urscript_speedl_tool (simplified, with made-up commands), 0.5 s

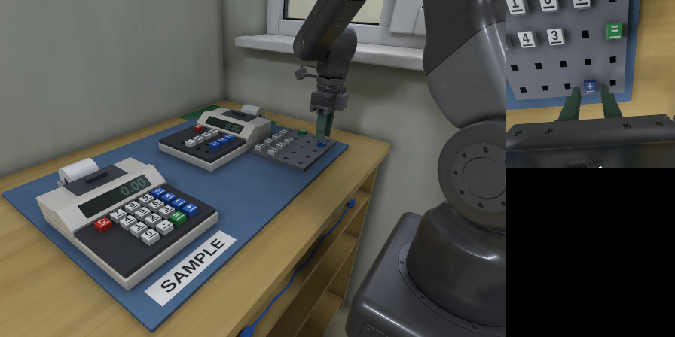R 191 321 738, 0 100 0, 59 0 81, 30. Base. Camera 377, 1 50 86, 100 -1 0

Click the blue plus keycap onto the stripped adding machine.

speedl(in_tool([0.000, -0.001, 0.031, 0.00, 0.00, 0.00]), a=5)
rq_move(186)
set_base([0.000, 0.000, 0.000])
